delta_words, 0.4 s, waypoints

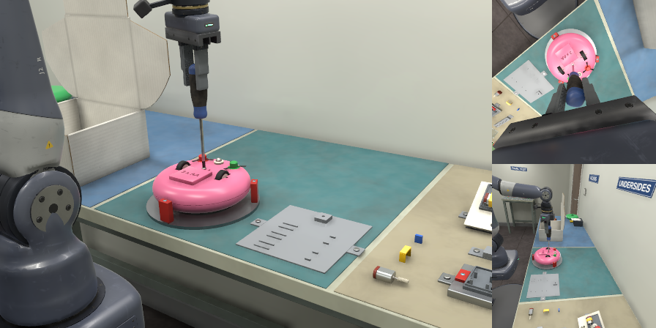R -103 219 993, -1 100 3, -61 -3 79, 33. Base. Camera 464, -2 36 93, 100 5 0

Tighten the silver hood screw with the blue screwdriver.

R left 1 down 3 cw 21 close 9 B500500500
